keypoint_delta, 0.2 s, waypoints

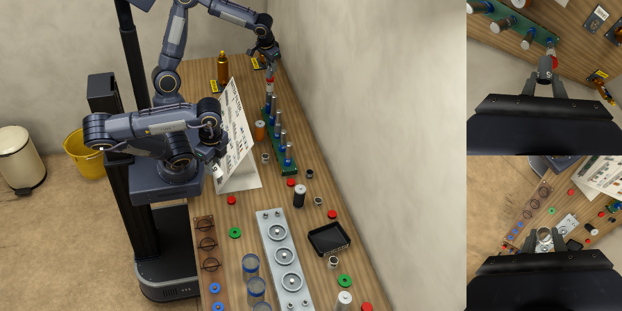R -81 1022 909, 0 100 0, 57 0 82, 31. L 144 1109 1555, 20 97 14, -54 -1 84, 31. Base. Camera 1416, -1 73 68, 100 2 0

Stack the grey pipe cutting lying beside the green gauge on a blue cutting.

R501500500517499525482499475 L495540416541470538519470598 B500500500
